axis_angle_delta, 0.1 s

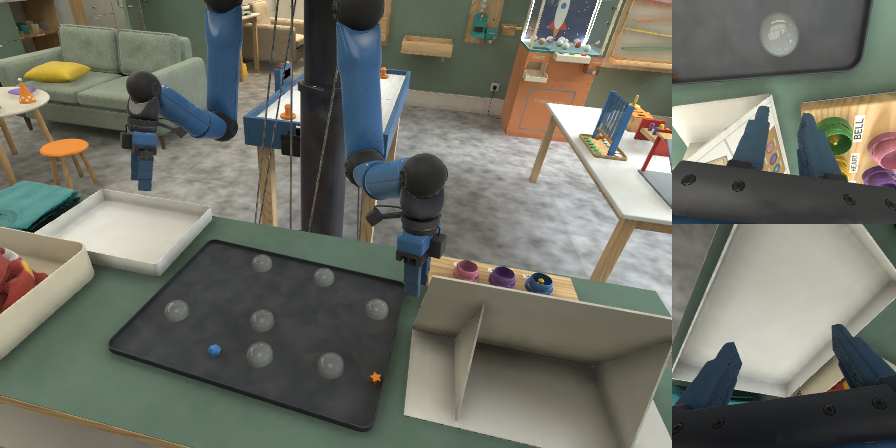R 478 -145 134, 31 5 -95, 40 90 18, 94. L 389 565 100, 3 12 -99, -100 0 -3, 31. Base. Camera 994 745 625, -71 -44 -55, -55 84 4

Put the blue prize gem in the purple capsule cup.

left position: 3.9 -3.5 0.0; rotation: 0.41 -0.59 -0.69 1.3
base: 0.0 0.0 0.0
